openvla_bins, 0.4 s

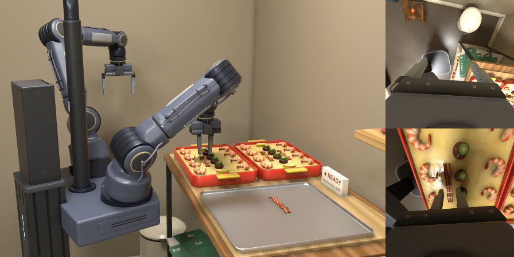R 46 85 1691, 0 97 26, 97 -6 23, 29. L -319 -159 1932, 0 97 25, 95 -8 30, 110. Base. Camera 601, 0 -97 -25

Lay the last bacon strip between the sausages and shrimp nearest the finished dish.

168 128 69 128 126 127 68 128 128 128 128 128 128 255 128 128 128
